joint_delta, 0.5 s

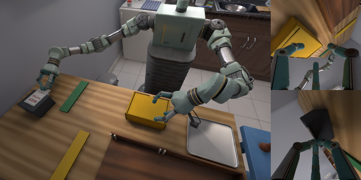R joints 31 57 7 57 -104 62 -9, 611 -656 82, 93 14 -35, -30 83 -47, 0, tips 0 -6 147, 8 5 147, -7 3 146. L joints 77 20 -50 78 -124 103 9, 604 5 156, 11 -63 -77, 97 -10 22, 73, tips 0 45 146, 39 -22 146, -39 -22 146. Torso joints 267. Base. Camera 876 -21 630, -59 -18 -79, -29 96 0

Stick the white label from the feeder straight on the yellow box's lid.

R526530478527485517550503t500513492i482490489m516492489 L500501500502500500501501t500500500i500500500m500500500 B500500500
